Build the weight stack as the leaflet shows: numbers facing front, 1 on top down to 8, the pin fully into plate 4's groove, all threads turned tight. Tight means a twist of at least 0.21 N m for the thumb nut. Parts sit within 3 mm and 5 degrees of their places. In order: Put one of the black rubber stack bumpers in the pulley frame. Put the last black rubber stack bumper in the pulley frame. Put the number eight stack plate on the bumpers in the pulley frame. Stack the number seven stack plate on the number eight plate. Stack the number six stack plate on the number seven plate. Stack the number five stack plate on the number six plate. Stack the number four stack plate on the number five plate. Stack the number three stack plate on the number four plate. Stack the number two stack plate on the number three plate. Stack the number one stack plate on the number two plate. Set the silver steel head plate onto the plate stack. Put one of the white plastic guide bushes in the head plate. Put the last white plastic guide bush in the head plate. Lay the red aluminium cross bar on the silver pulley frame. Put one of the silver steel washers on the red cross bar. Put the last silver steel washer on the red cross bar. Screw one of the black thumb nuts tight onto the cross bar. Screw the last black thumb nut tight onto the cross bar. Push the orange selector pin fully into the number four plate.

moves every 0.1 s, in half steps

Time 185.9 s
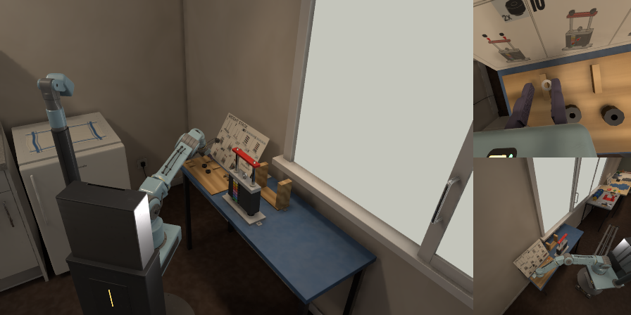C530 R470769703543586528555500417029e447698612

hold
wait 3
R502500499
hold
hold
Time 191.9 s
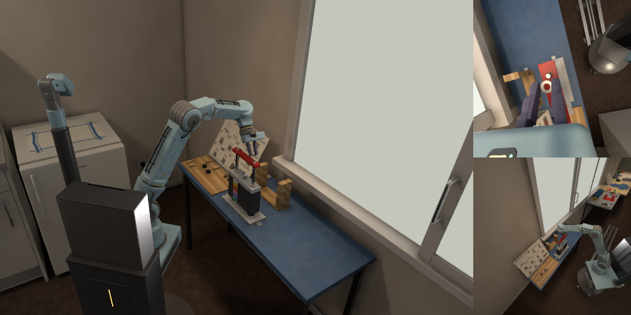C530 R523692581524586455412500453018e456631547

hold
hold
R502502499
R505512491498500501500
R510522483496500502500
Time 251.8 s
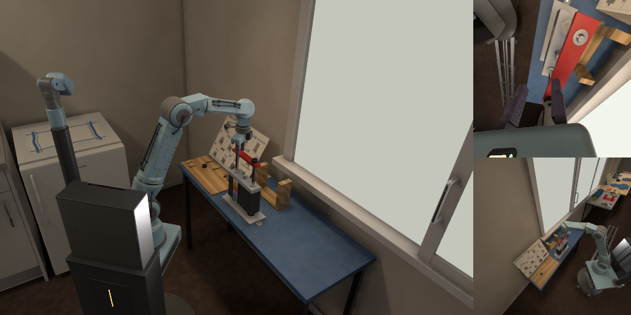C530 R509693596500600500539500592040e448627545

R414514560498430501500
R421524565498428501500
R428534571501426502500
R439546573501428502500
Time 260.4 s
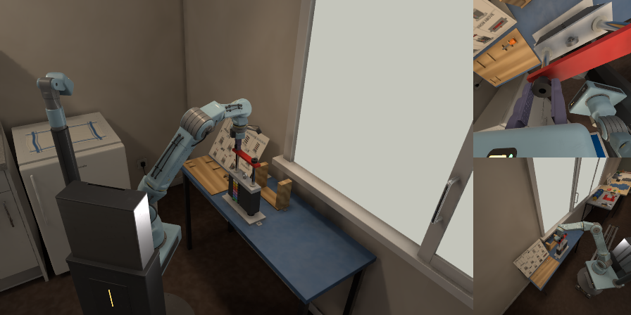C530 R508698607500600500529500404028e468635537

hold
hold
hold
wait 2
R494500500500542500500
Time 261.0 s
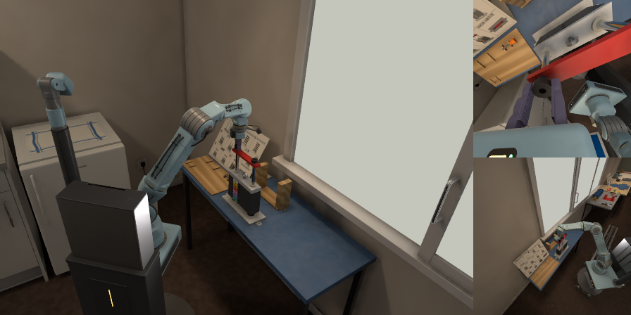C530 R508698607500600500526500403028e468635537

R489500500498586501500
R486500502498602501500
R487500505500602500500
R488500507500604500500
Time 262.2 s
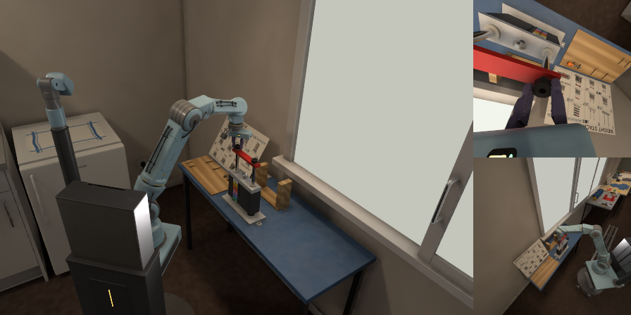C530 R504698611500600500411500546028e456631547

R510500513497606499500
R514500512497608499500
R515500509499608498500
R516500506499608498500
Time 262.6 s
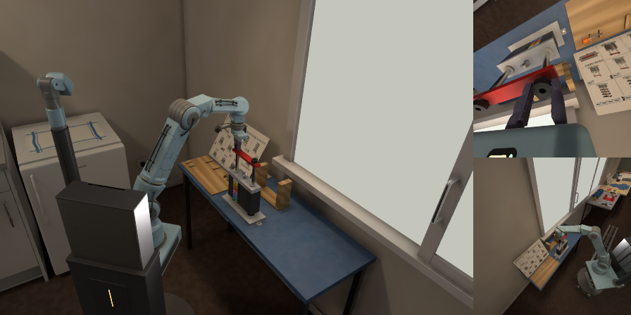C530 R505698613500600500462500593028e454632552

R517500504497608499500e501508517
R518500501497610499500
R516500498497612499500
R515500494497612499500
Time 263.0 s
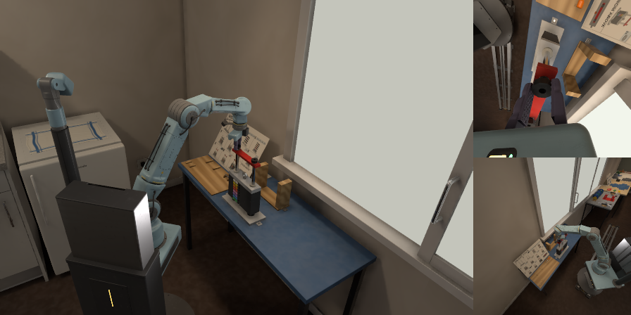C530 R509698613500600501552500586028e453633555

R514498492497612499500
R511498489497612499500
R510498487497610499500
R505498487497610499500
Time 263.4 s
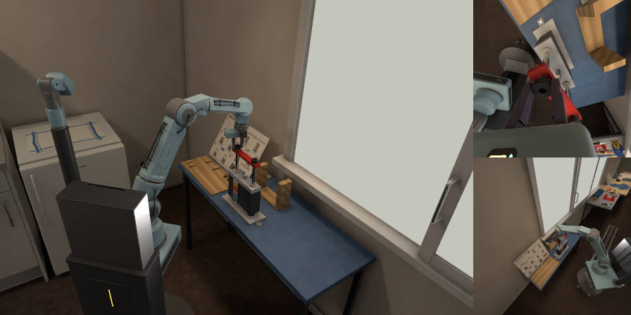C530 R511698611500600501598500520028e450633558

R503498486498608501500e488498507
R498498486498608501500e487496505
R496498486498608501500e483496507
R493498488498610501500e480498510
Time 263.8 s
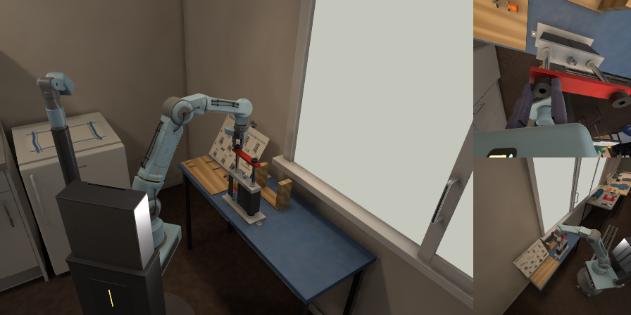C530 R510698608500600501582500443028e447632560

R492498490498608501500e479498511
R490498491498604501500
R491498495498566501500
R497498499498524501500
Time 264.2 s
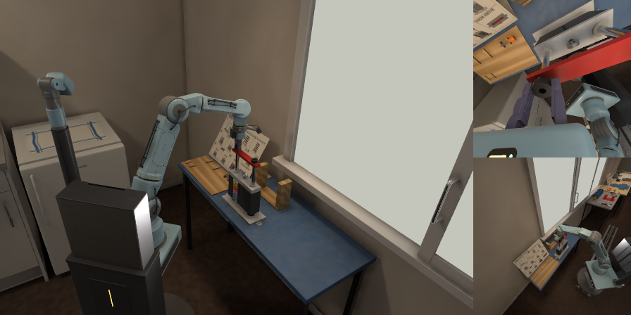C530 R509698607500600500535500406028e443631562

hold
hold
R500498496498500501511
R503498492498492501500
R508498494498456501500
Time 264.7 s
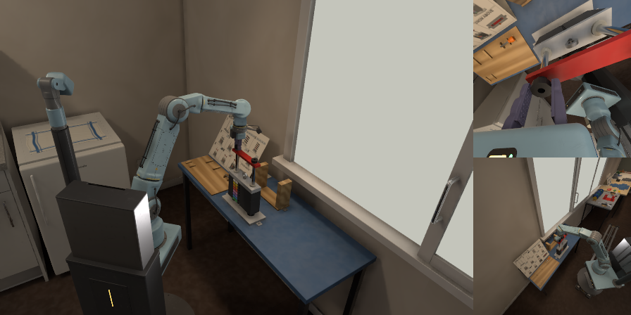C530 R509698606500600500537500407037e443631561

R513500505499416503500
R514502512501398502500
R512502512500394500500
R508500514500392500500
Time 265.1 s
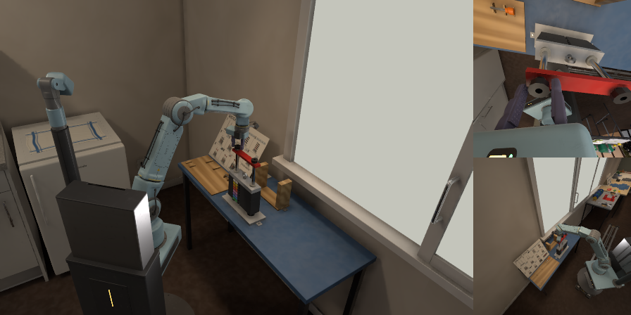C530 R511698608500600500588500453040e447632560

R505500517501390502500
R501500519501388502500
R497500519500390500500e522506491
R492502518500388500500e519504488
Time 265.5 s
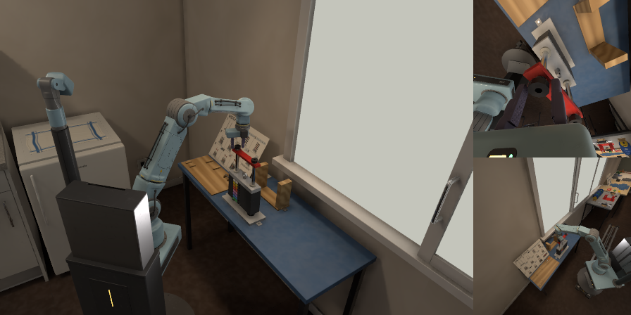C530 R512698612500600500594500533040e452633558

R491500515500390500500e515502489
R486500514500388500500
R483500511501388502500
R483500505499388503500
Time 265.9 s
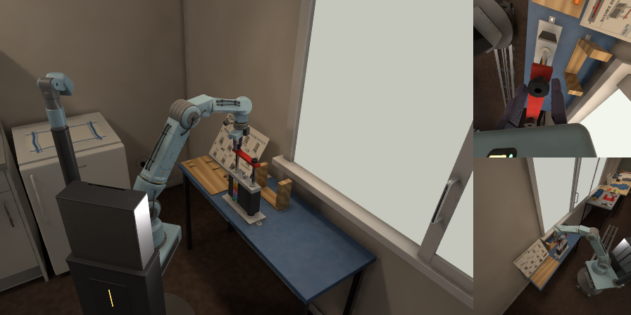C530 R510698614500600500548500587040e454634556

R482500503500388500500
R480500500500388500500
R482500494500388500500
R485500491501390502500
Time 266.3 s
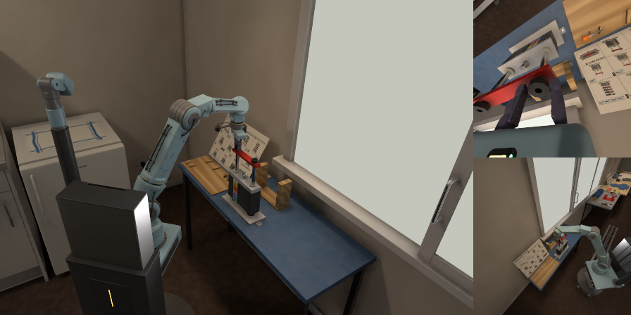C530 R505698615500600500458500591040e455632553

R486500488501392502500
R488500488500392500500e508494473
R491500484500394500500
R495500483501396502500
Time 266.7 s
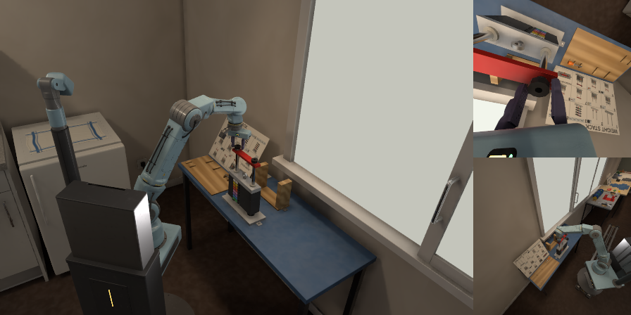C530 R503698612500600499405500532040e456631547

R498500484501398502500
R502500484500398500500
R504498483500398500500
R506500484501398502500
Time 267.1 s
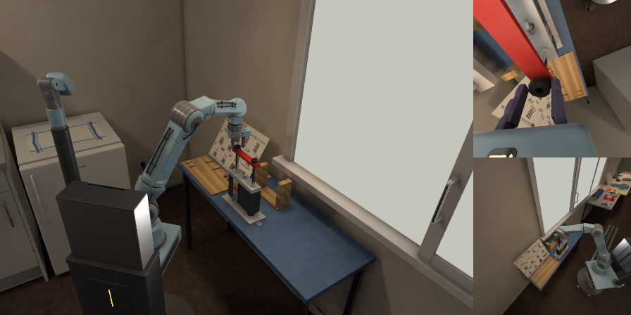C530 R503698608500600499409500458040e458630543

R512500486501398502500
R512500488501398502500e526508478
R514500492501398502500
R517500493503398501500
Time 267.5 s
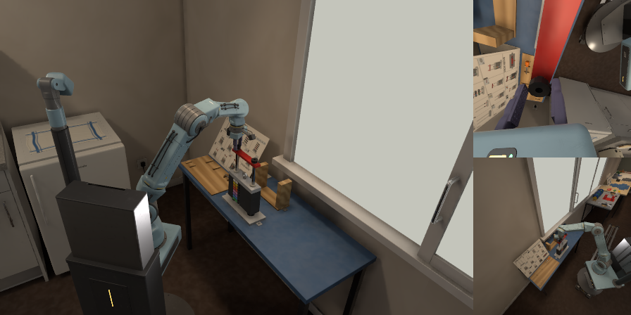C530 R505698606499600499464499407040e463632538

R517500499502400499500
R518500501500398500500
R514502503500424500500
R506502500500466500500
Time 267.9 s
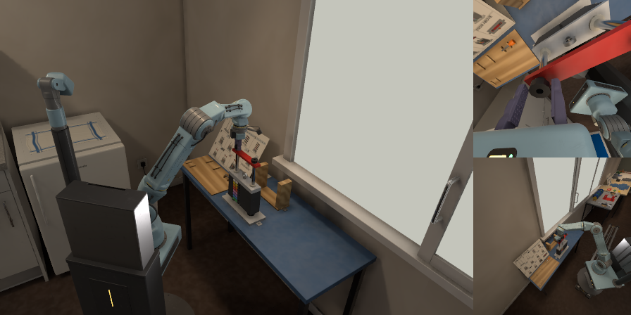C530 R509698606500600500531500405040e468634537

hold
hold
R498500501500500500491
R498500505
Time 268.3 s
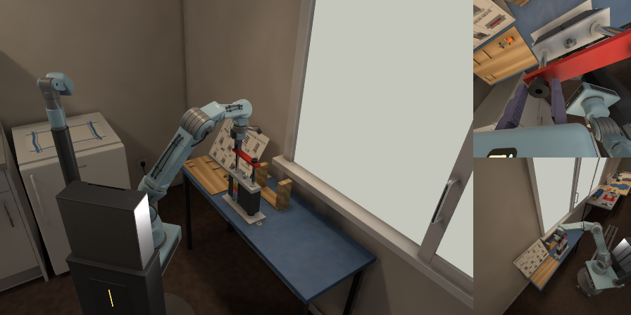C530 R509698606500600500535500406037e468634537

R497500508501500502463
R498500505
hold
hold
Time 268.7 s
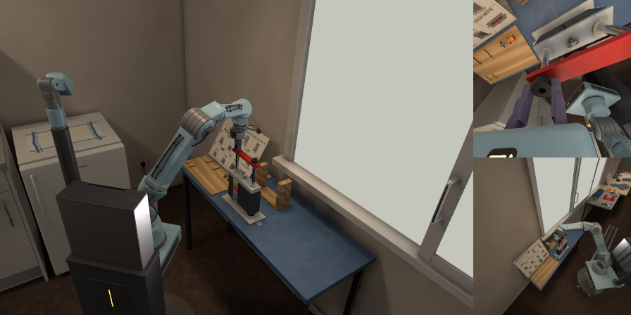C530 R508698607500600500535500406029e468635537

R500500500500508500500
R496500500500544500500
R491500499500582500500
R487500501499600498500e479488507
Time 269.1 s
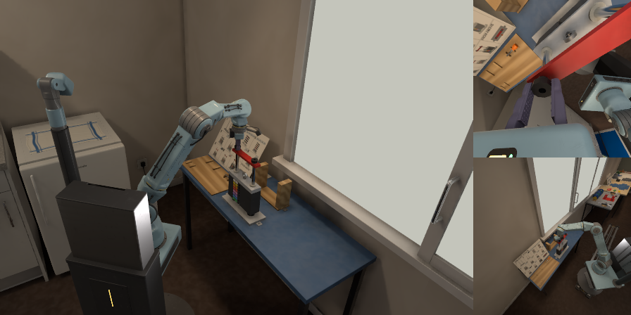C530 R508698606499600500514500401028e466634538

R488500503499602498500
R490500506499602498500
R490500508497604499500
R491500510497602499500
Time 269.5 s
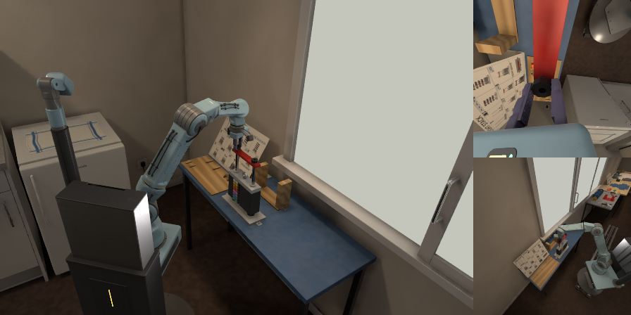C530 R505698607499600500434500425028e461632541

R494500511497602499500
R495500513497602499500
R499500513497602499500
R500500515497602499500
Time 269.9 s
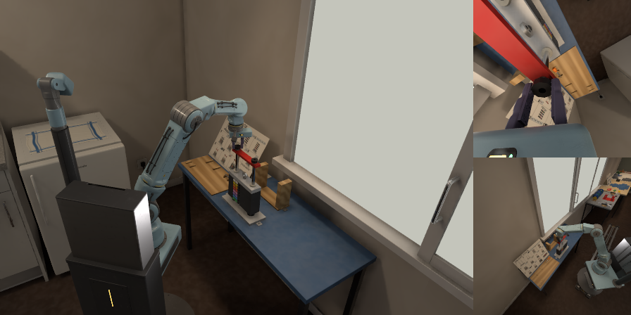C530 R504698609500600501402500483028e457631545

R504500514497604499500e498504520
R505500513498606501500
R509500511498608501500
R511500511498608501500
